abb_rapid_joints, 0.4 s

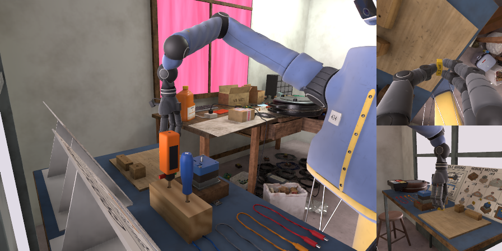R joints 129 38 -126 114 -73 23 -83, 696 -254 100, -2 -6 -100, -47 -88 6, 8, tips 0 -15 176, 15 16 178, -15 15 178. Torso joints 519. Base. Camera 686 665 401, -6 -96 -26, -100 7 0
MoveAbsJ [129.2,38.2,-125.9,113.8,-73.1,23.2,-82.9], vmax, fine, tool0;
g_MoveTo 8.0;
Set_thumb [0.0,-15.2,175.8];
Set_index [15.2,15.6,177.5];
Set_middle [-15.2,14.9,177.7];
Set_torso [518.9];
Set_base [0.0,0.0,0.0];

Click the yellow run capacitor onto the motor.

MoveAbsJ [135.2,34.0,-125.6,113.3,-73.1,31.0,-76.0], vmax, fine, tool0;
g_MoveTo 0.0;
Set_thumb [0.0,4.3,165.7];
Set_index [15.2,0.1,170.8];
Set_middle [-15.2,-2.0,170.8];
